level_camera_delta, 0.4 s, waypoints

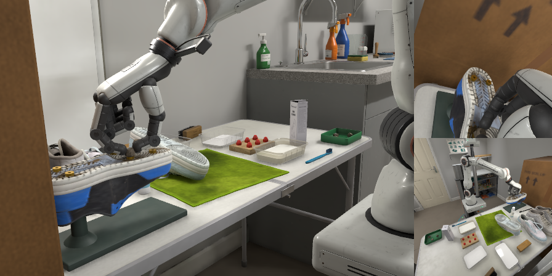R -155 214 741, -3 100 -1, -94 -3 -35, 1, tips 24 50 155, 26 82 157, 10 64 89, -14 61 80, -32 59 73. Base. Camera 1072, -1 24 97, 100 3 0

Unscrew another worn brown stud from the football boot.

R499501497499446499499t502509496i502491496m500500501r500500500l500500500 B500500500
